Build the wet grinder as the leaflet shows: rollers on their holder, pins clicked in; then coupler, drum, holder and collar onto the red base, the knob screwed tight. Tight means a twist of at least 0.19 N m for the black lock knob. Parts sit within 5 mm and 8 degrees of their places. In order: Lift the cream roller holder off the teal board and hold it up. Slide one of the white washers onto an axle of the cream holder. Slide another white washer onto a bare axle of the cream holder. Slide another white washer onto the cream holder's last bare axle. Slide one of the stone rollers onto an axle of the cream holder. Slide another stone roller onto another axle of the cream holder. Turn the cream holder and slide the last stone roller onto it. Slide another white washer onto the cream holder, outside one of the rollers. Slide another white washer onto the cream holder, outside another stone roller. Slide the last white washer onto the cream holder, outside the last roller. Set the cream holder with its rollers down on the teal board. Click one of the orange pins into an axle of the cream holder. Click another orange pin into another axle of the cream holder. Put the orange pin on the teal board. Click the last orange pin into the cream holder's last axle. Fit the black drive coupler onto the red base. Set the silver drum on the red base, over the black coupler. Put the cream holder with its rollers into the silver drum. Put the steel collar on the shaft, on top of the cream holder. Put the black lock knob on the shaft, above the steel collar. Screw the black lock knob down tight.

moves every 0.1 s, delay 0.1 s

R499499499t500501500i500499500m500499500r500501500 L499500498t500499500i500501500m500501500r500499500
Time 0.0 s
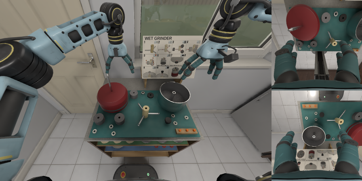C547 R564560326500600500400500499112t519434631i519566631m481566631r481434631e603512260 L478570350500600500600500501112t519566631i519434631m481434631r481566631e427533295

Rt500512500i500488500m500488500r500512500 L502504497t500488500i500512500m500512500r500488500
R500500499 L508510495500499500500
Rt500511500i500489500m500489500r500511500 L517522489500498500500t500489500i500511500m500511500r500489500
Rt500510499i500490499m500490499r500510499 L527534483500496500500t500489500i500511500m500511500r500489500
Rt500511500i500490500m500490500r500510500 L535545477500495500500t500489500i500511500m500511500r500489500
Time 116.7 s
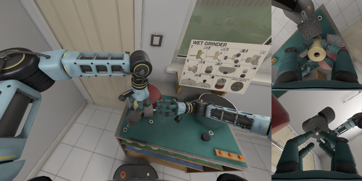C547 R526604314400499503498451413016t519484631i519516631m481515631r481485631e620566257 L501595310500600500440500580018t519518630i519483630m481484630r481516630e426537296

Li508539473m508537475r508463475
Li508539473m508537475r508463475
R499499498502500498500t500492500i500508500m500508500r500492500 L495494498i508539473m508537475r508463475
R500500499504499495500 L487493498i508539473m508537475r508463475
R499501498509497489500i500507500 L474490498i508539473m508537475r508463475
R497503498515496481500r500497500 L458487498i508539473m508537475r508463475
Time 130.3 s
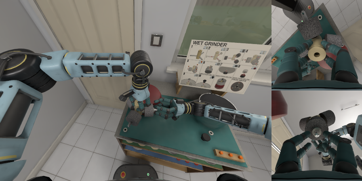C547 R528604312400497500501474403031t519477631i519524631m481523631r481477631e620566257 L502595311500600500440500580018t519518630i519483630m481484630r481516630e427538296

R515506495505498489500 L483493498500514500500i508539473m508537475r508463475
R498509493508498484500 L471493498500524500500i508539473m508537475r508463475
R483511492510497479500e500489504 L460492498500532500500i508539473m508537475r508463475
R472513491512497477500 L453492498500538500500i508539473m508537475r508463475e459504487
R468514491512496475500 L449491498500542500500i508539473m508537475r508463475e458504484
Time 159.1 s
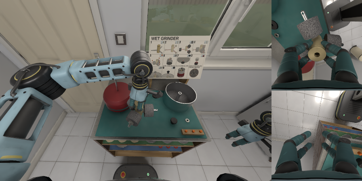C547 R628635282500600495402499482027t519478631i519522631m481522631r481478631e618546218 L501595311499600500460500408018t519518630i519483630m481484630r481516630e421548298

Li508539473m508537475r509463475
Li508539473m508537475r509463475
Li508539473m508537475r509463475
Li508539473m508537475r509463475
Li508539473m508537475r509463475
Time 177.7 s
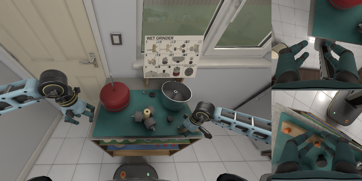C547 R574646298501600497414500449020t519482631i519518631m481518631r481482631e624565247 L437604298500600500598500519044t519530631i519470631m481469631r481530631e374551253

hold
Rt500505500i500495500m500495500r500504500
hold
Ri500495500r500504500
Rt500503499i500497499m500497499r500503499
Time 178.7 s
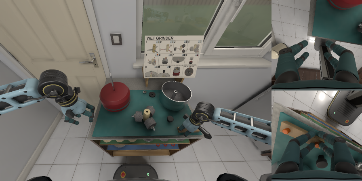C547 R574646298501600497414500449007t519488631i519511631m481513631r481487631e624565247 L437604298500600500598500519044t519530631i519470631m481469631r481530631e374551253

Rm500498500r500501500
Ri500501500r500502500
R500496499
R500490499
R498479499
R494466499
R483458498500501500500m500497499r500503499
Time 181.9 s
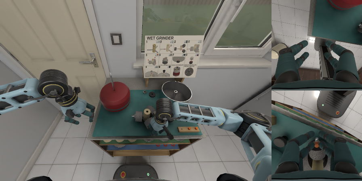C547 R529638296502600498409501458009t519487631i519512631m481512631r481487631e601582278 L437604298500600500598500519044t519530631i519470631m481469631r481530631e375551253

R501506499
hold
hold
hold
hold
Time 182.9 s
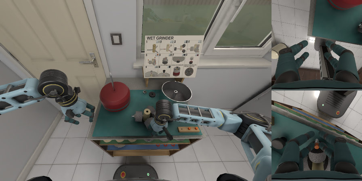C547 R529639296502600498409502458009t519487631i519512631m481512631r481488631e602582278 L437604298500600500598500519044t519530631i519470631m481469631r481530631e375551254

R500499499m500504499r500497499
Rm500504499r500496500
Rm500503501r500496501
hold
R501497499500499500500
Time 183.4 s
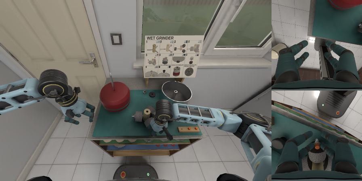C547 R529639296502600498409502458019t519482631i519517631m481517630r481484630e601582278 L437604298500600500598500519044t519530631i519470631m481469631r481530631e375551253

R501491499499498501500
R502486499499497501500t500505500i500495500r500504500
R501485499499497501500
R501488499t500505500
Rt500505498i500493498m500491498r500507498
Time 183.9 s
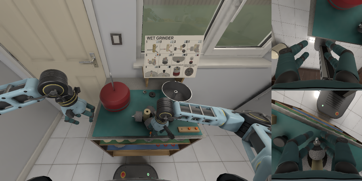C547 R529636296502600497410500456013t519486631i519515631m481518631r481485631e602581278 L437604298500600500598500519044t519530631i519470631m481469631r481530631e375551253

Rt500501500i500499500m500497500r500501500
Rt500501500i500499500r500501500
Rt500507497i500490496m500491496r500510496
Rt500504501i500497501m500496501r500503501
Rt500503501i500497501
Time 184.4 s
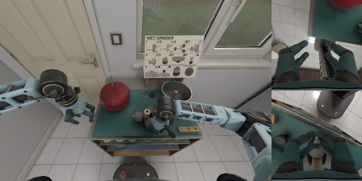C547 R529634296502600497411500455004t519490630i519510630m481513630r481490630e602580278 L437604298500600500598500519044t519530631i519470631m481469631r481530631e375551253

Rt500501502i500499502m500499502r500500503
Rt500504500i500497501m500496501r500503501
Rm500495500
R501501499t500512494i500484492m500484492r500515492
R501504499t500511495i500484492m500486493r500514493
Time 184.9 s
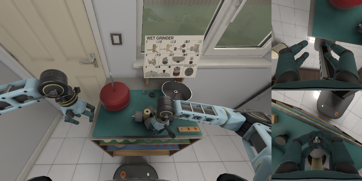C547 R529634296502600497411500455000t519494632i519507632m481507632r481494632e602580278 L437604298500600500598500519044t519530631i519470631m481469631r481530631e375551253

R501508499t500504498i500493497m500495498r500505498
R500510499i500494497m500496498r500504498
R500511499
R500513499t500503498i500494497
R501513499i500494497m500496498
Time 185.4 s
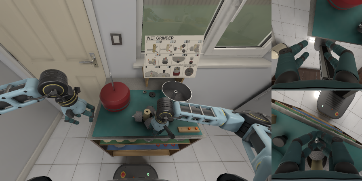C547 R529637296502600497411500455000t519495631i519507632m481507631r481494631e602581278 L437604298500600500598500519044t519530631i519470631m481469631r481530631e375551253

R501511499r500504498
R500507499i500495498
Rt500503499
hold
hold
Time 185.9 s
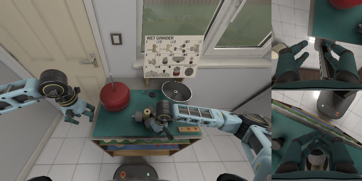C547 R529641296502600497411500455000t519494631i519507631m481507631r481494631e602583277 L437604298500600500598500519044t519530631i519470631m481469631r481530631e375551253

R501496499
R500492499
R500487499i500496498
R500484499t500502499
R500485499
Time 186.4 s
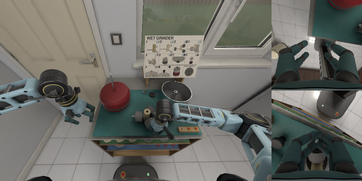C547 R529638296501600497411500455000t519494631i519507631m481507631r481494631e602582278 L437604298500600500598500519044t519530631i519470631m481469631r481530631e375551253

R500489499
Rm500497498
R501497499i500496498r500503498
hold
hold
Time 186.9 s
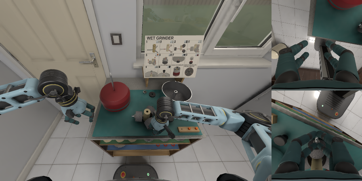C547 R529635296502600497411500455000t519494631i519507631m481507631r481494631e602581278 L437604298500600500598500519044t519530631i519470631m481469631r481530631e375551253

hold
R500493499
R500486499t500498500i500501499m500501500r500499500
R500473499t500490500i500509500m500509500r500491500
R500462499t500485500i500515500m500513501r500486501
R500455499
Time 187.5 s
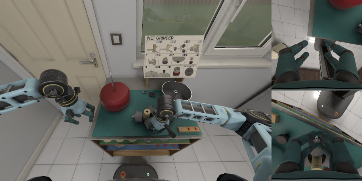C547 R529630296501600497411500455005t519489631i519510631m481510631r481490630e602579279 L437604298500600500598500519044t519530631i519470631m481469631r481530631e375551253

R501453499i500508500e499480510
R501460499t500498500
R501470499r500499500
R500482499t500501500i500499500
hold
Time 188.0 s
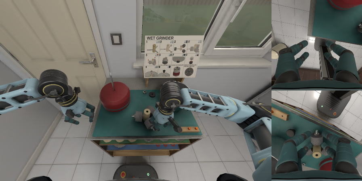C547 R529615296501600497411500455025t519479631i519521631m481520631r481480631e602573282 L437604298500600500598500519044t519530631i519470631m481469631r481530631e375551253

R500496499
Rt500501500m500499500r500501500
R501499499i500499500
hold
R506501499t500502500i500496500m500495499r500504499
R514504499500501500500t500506498i500490497m500489496r500511496
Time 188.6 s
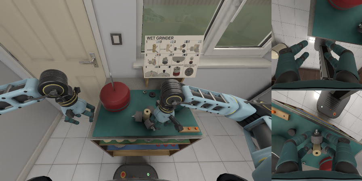C547 R529613296502600497411500455022t519481631i519519631m481519631r481481631e602572282 L437604298500600500598500519044t519530631i519470631m481469631r481530631e375551253

R529509500t500502499i500496499m500495498r500505498
R548515500500503500500t500500501i500501501m500502501r500498501
R565520500500504500500m500506502
R576523500501504500500i500504501
R581524500501504500500
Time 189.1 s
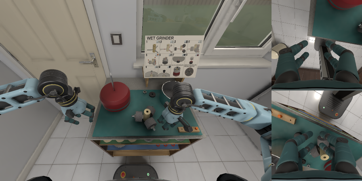C547 R542617296501600497410499457017t519483631i519516631m481516631r481484631e613570271 L437604298500600500598500519044t519530631i519470631m481469631r481530631e375551253

R583525501501504500500m500501500r500499500
R580525501500504499500
R574526501500504499500
R561524500
R544521500501503499500
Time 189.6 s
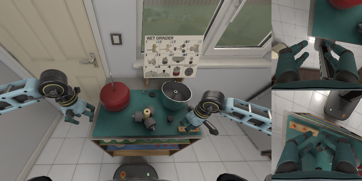C547 R573628297500600497407499462019t519482632i519518631m481518631r481482631e625559244 L437604298500600500598500519044t519530631i519470631m481469631r481530631e374551254

R526515499
R513508499
hold
hold
hold
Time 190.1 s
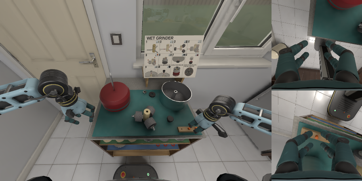C547 R585633297500600498406499465019t519482632i519518631m481518631r481482631e626556238 L437604298500600500598500519044t519530631i519470631m481469631r481530631e374551254

hold
R499507499
R498516500
R498526500
R498531500
R499528499
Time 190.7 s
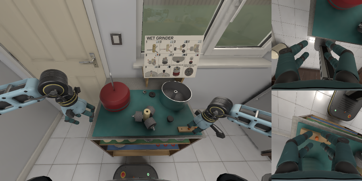C547 R585639298501600497406500465019t519482632i519518631m481518631r481482631e626558241 L437604298500600500598500519044t519530631i519470631m481469631r481530631e375551254

R500521499
hold
R500505499
hold
Rt500505499i500496500m500495500r500505500
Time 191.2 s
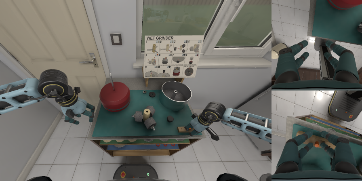C547 R585646298501600498406500465019t519482632i519518631m481518631r481482631e625560242 L437604298500600500598500519044t519530631i519470631m481469631r481530631e374551254

hold
Ri500496500m500495500r500505500
Ri500498499m500497499r500504499
Rt500505498i500493497m500493497r500508497
Rt500505498i500493497m500493497r500509496
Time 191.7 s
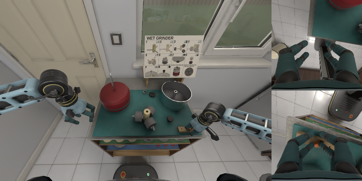C547 R585646298501600498406500465011t519487631i519514630m481513631r481485631e625560242 L437604298500600500598500519044t519530631i519470631m481469631r481530631e374551254

Rr500508497
hold
Rt500501500
Ri500499500
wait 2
R500493499t500495502i500505503m500500501r500501501
R500485499
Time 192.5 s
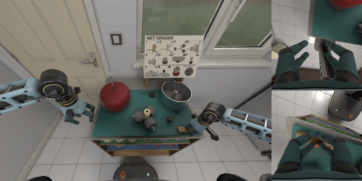C547 R585646298501600498406500465000t519492629i519507628m481512630r481487630e625560242 L437604298500600500598500519044t519530631i519470631m481469631r481530631e374551254

R500471499t500496502m500500501
R498461499500499499500
R489458499
R478462498500498500500
R460474498500498500500r500502499
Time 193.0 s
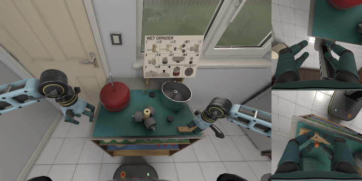C547 R583633298501600498407501464008t519487631i519512631m481514632r481486632e626557240 L437604298500600500598500519044t519530631i519470631m481469631r481530631e374551254

R443487497499497500500m500498499
R430497497499496500500r500503499e486531551
R422502497500496500500m500497499e477538560
R419505497500495500500e469539564
R419506496500495500500
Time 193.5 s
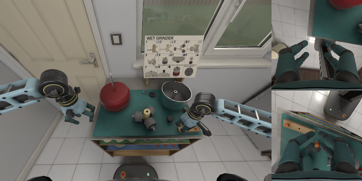C547 R562629297502600497408500461009t519487631i519512631m481514631r481487631e622565253 L437604298500600500598500519044t519530631i519470631m481469631r481530631e374551254

R424508496m500497499
R432510496500496501500
R449511496r500503499
R467510497501498501500
R483507497m500496499
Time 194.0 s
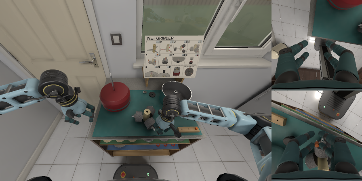C547 R532634296502600497411501455009t519487631i519512631m481513631r481487631e603581277 L437604298500600500598500519044t519530631i519470631m481469631r481530631e375551253

R493504498
hold
hold
Rr500504499
hold
Rm500496498
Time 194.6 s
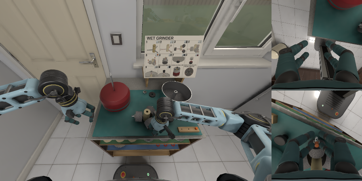C547 R529635296502600498411500455009t519487631i519512631m481513631r481487631e602582277 L437604298500600500598500519044t519530631i519470631m481469631r481530631e375551253

Rr500504498
R501501500
R501502500499500501500
R501504500
R501505500
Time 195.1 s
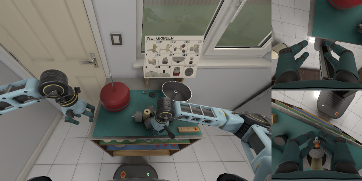C547 R529636296501600497411500455009t519487631i519512631m481513631r481487631e602583277 L437604298500600500598500519044t519530631i519470631m481469631r481530631e375551253

R500506500
R500506499
R500506499
R500506499r500505499
R501505499m500495499
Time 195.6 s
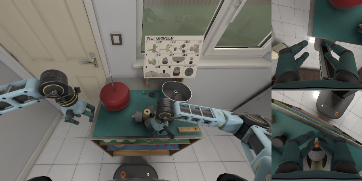C547 R529638296501600497411499455009t519487631i519512631m481513631r481487631e602583277 L437604298500600500598500519044t519530631i519470631m481469631r481530631e375551253

R501505499
hold
hold
hold
hold
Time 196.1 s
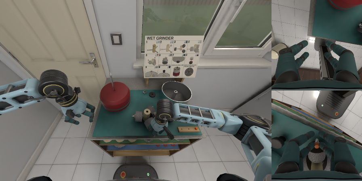C547 R529640296501600497411499455009t519487631i519512631m481513631r481487631e602584276 L437604298500600500598500519044t519530631i519470631m481469631r481530631e375551253

Rr500505498
hold
hold
Rt500498500i500503500m500498498r500502498
Rt500495500i500505500m500502499r500498499
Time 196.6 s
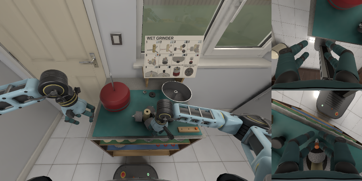C547 R529640296501600497411499455009t519487631i519512631m481512631r481488631e602584276 L437604298500600500598500519044t519530631i519470631m481469631r481530631e375551254

R500499499i500505500m500503499r500496499
Rm500504499r500496500
Rm500504500r500496500
Rm500503501r500497501
hold
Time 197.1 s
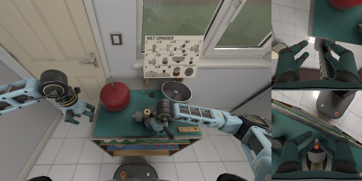C547 R529639296501600497411499455019t519482631i519517631m481516630r481484630e602584276 L437604298500600500598500519044t519530631i519470631m481469631r481530631e375551253

R501495499
R501488499t500503500i500498500m500498500r500501500
R501485499501501499500t500505500i500495500m500495500r500504500
R500485499t500505500
R500490498i500496500m500496500r500504500
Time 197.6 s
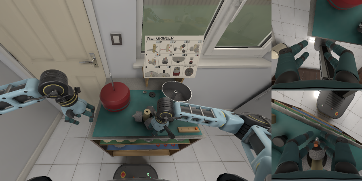C547 R529636296501600497411500455013t519486631i519515631m481515631r481484631e602583277 L437604298500600500598500519044t519530631i519470631m481469631r481530631e375551253

Rt500504498i500495498m500495498r500504498
Rt500501500i500499500m500499500r500500501
Rt500502500i500498500m500498500r500501500
Rt500503501i500497501m500497501r500502501
Rt500504500r500504500
Rt500505500i500496500m500496500r500504500
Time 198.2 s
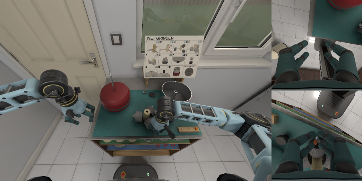C547 R529634296502600498410500456003t519490631i519510631m481510631r481488631e602582277 L437604298500600500598500519044t519530631i519470631m481469631r481530631e375551253

Rt500505500i500495500m500495500r500504500
R501502499r500504500
R501506499r500504500
R501509499t500503499i500497498m500498499r500502499
R500511499t500505498i500493497m500494498r500505498
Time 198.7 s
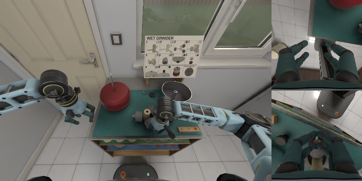C547 R529635296502600498410500456000t519494632i519508632m481506631r481492631e602583277 L437604298500600500598500519044t519530631i519470631m481469631r481530631e375551253

R500512499
R500513499t500505498m500494498r500505498
R501514499m500495498
R501514500
R501511501499500500500i500493497
